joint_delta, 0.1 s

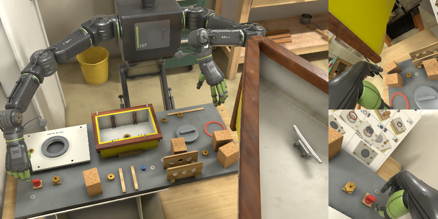R joints 84 58 -88 39 106 -51 -25, 604 -571 96, 0 0 -100, 100 2 0, 17, tips 15 24 125, 15 69 126, 6 44 74, -10 40 66, -21 39 60. L joints 96 36 -76 111 63 -105 86, 495 136 253, 1 0 -100, -95 -32 -1, 96, tips 15 12 123, 21 -106 124, 4 -106 125, -13 -107 122, -28 -104 102. Torso joints 378. Base. Camera 1369 -256 1095, -69 17 -70, 23 97 1

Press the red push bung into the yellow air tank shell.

Rt500500500i500500500m500500500r500500500l500500500 B500500500
